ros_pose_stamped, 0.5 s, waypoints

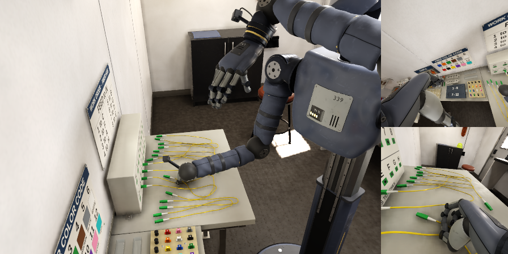R 419 -441 899, 24 -37 -90, -84 -55 0, 0, tips 17 40 106, 23 48 107, 6 43 69, -10 40 61, -21 40 55. L 433 -85 1471, 0 0 -100, -100 0 0, 96, tips 15 12 123, 21 -106 124, 4 -106 125, -13 -107 122, -28 -104 102. Base. Camera 863 419 1787, -44 -73 -53, -84 54 -5
right_pose: {position: {x: 0.4192, y: -0.4413, z: 0.8992}, orientation: {x: 0.857, y: -0.463, z: 0.200, w: 0.107}}
right_gripper: {position: 0.0000}
right_thumb: {thumb_x: 0.0175, thumb_y: 0.0400, thumb_z: 0.1064}
right_index: {index_x: 0.0229, index_y: 0.0484, index_z: 0.1070}
right_middle: {middle_x: 0.0061, middle_y: 0.0435, middle_z: 0.0687}
right_ring: {ring_x: -0.0100, ring_y: 0.0405, ring_z: 0.0613}
right_little: {little_x: -0.0208, little_y: 0.0396, little_z: 0.0555}
left_pose: {position: {x: 0.4328, y: -0.0854, z: 1.4710}, orientation: {x: 0.707, y: -0.707, z: -0.001, w: 0.000}}
left_gripper: {position: 0.0960}
left_thumb: {thumb_x: 0.0151, thumb_y: 0.0120, thumb_z: 0.1231}
left_index: {index_x: 0.0211, index_y: -0.1057, index_z: 0.1242}
left_middle: {middle_x: 0.0040, middle_y: -0.1062, middle_z: 0.1253}
left_ring: {ring_x: -0.0125, ring_y: -0.1069, ring_z: 0.1216}
left_little: {little_x: -0.0281, little_y: -0.1044, little_z: 0.1022}
base: {forward: 0.0000, left: 0.0000, turn_left: 0.000}

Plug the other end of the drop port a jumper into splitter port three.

right_pose: {position: {x: 0.4130, y: -0.4290, z: 0.8991}, orientation: {x: 0.857, y: -0.463, z: 0.200, w: 0.108}}
right_gripper: {position: 0.0032}
right_thumb: {thumb_x: 0.0177, thumb_y: 0.0315, thumb_z: 0.1072}
right_index: {index_x: 0.0178, index_y: 0.0619, index_z: 0.1075}
right_middle: {middle_x: 0.0061, middle_y: 0.0435, middle_z: 0.0731}
right_ring: {ring_x: -0.0099, ring_y: 0.0403, ring_z: 0.0627}
right_little: {little_x: -0.0207, little_y: 0.0393, little_z: 0.0567}
left_pose: {position: {x: 0.4328, y: -0.0856, z: 1.4710}, orientation: {x: 0.707, y: -0.707, z: -0.001, w: 0.000}}
base: {forward: 0.0001, left: 0.0000, turn_left: 0.000}
